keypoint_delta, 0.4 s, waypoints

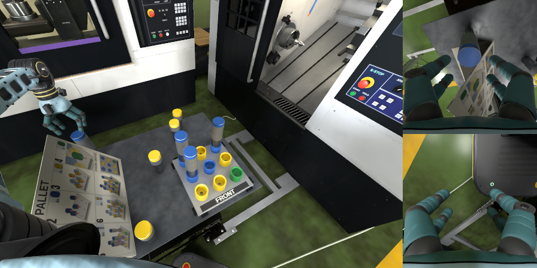R 236 1000 -115, 0 100 0, -96 0 30, 63, tips 19 -40 131, 19 40 131, -19 40 131, -19 -40 131. L -508 462 437, 5 99 -15, 98 -1 22, 60, tips 19 38 131, 19 -38 131, -19 -38 131, -19 38 131. Base. Head 17 49. Camera 1509, 0 75 66, 100 0 0

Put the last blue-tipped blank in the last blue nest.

R500500500504500498496500501t500501500i500500500m500500500r500500500 L500566500497501501497498501i500499500m500500500r500501500 B500500500
